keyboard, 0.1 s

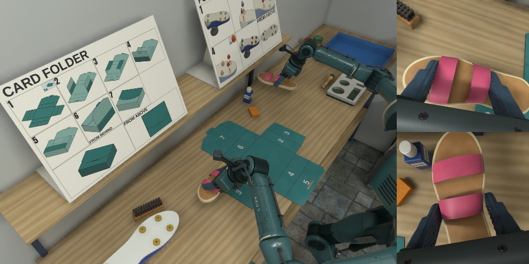R 372 849 1187, -39 90 19, 44 0 90, 59. L 48 831 611, -51 77 39, 61 0 79, 67. Base. Camera 1760, 0 71 71, 100 0 0

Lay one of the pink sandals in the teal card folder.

R> a7 s18 q4 x23 L> d17 r1 s13 x17
